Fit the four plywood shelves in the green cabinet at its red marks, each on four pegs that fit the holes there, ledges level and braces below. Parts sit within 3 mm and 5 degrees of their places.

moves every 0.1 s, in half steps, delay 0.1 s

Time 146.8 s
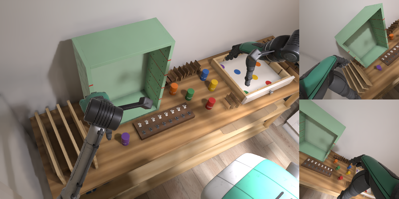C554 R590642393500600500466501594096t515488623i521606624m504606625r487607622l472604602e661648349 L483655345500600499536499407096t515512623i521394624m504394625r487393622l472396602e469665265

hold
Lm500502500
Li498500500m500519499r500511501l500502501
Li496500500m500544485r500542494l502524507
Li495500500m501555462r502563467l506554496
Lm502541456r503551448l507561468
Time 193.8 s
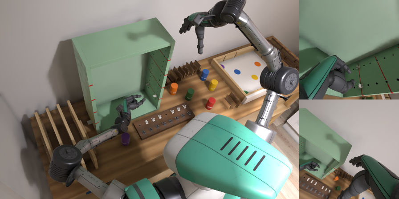C554 R553642424500600500453501588096t515488623i521606624m504606625r487607622l472604602e629648390 L514752433580506560559470425009t515470624i515435626m506456574r490460566l478461560e452700326

L487496501489482469500
L489496502489482469500
L489496502489482469500
L492498502487482470500
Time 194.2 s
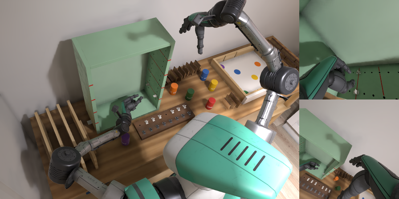C554 R552642424500600500453501588096t515488623i521606624m504606625r487607622l472604602e629648390 L510751434570494571559450437009t515470624i515435626m506456574r490460566l478461560e451702325

L492498502487482470500
L493496503489482469500
L493498503489480469500
L494498501488480471500
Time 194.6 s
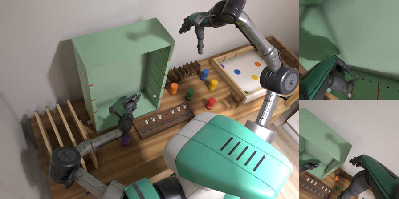C554 R552642424500600500453501588096t515488623i521606624m504606625r487607622l472604602e629648390 L508750435557485581553431450009t515470624i515435626m506456574r490460566l478461560e451702325

L497498501488480471500
L497498501487482470500
L499498502487482470500
L500498500488480471500
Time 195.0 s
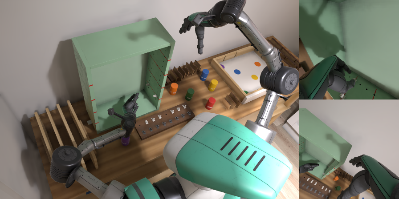C554 R552642424500600500453501588096t515488623i521606624m504606625r487607622l472604602e629648390 L506750435541482590542416464009t515470624i515435626m506456574r490460566l478461560e452702326

L501500498488480471500
L501500498488480471500
L501500498485480471500e507492512
L502500497485480471500
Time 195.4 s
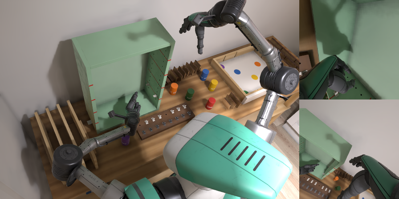C554 R552642424500600500453501588096t515488623i521606624m504606625r487607622l472604602e629648390 L506750435522483596526406478009t515470624i515435626m506456574r490460566l478461560e453702327

L505500496488480471500
L505500496488480471500
L505500496487480472500
L506500494485480471500
